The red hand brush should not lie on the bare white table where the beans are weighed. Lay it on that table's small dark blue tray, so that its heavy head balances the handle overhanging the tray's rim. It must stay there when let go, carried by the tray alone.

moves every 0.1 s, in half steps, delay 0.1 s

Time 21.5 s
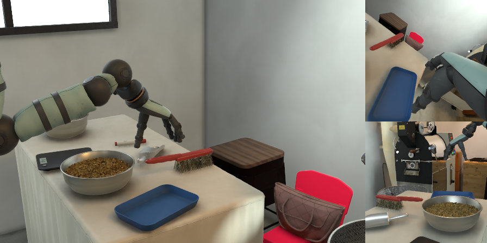C517 R481605548500600500585500552096t515488623i526605624m505606625r484606622l460602603e393581492

hold
R502500509499496498500t500503501i500497501m500496500r500496500l501497501
R504498525498488494500t500507501i499493501m500493500r501493500l501495503
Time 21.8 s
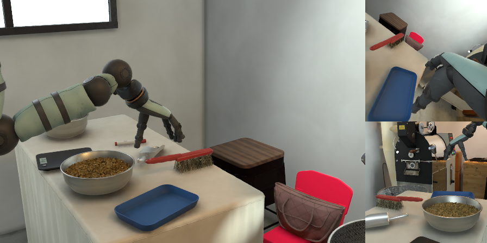C517 R481605549500600500585500553096t515488623i526605625m505606625r484605622l460601604e393581492

R507496542498478491500t500510501i499490501m500490500r501490500l502493503
R509496554497472490500t500511500i499490500m500489500r501490500l501494503
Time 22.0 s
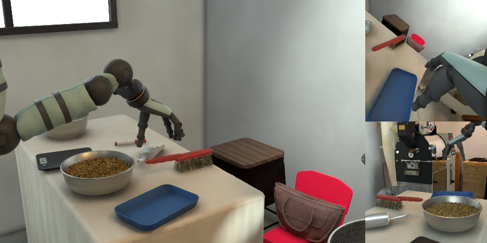C517 R482605553504600499580498560089t515495624i525598626m505599625r485599622l461597606e395580494

R512496559497470487500t500510500i499490500m500489500r501489500l501495502
R509496564496468485500t500505501i500498500m500498500r500495500l501495502
